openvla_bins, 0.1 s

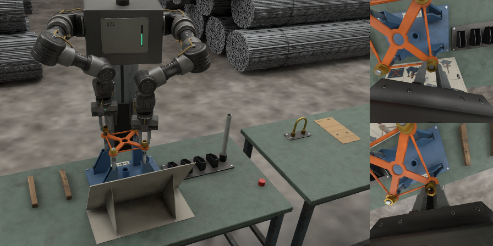R -354 18 1745, -7 84 53, -97 8 -25, 23. L -174 78 1694, -6 84 54, 100 2 8, 23. Base. Camera 1230, 7 -84 -54

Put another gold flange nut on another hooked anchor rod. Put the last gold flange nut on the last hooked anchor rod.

128 131 130 128 128 128 0 128 128 128 128 128 128 0 128 128 128
